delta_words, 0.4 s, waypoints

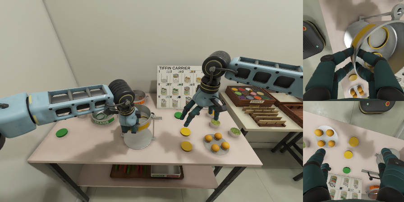R 192 366 364, 0 100 0, -97 0 -25, 112, tips 19 -66 131, 19 66 131, -19 66 131, -19 -66 131. L -84 435 373, 3 97 23, 10 -23 97, 0, tips 19 7 130, 19 -5 130, -19 -5 130, -19 6 131. Base. Head -14 38. Camera 608, 0 61 79, 100 0 0

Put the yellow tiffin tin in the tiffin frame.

R right 0 tipaway 0t500500500i500500500r500500500 L right 1 down 65 tipaway 0t501469476i500543458m500543456r500454450
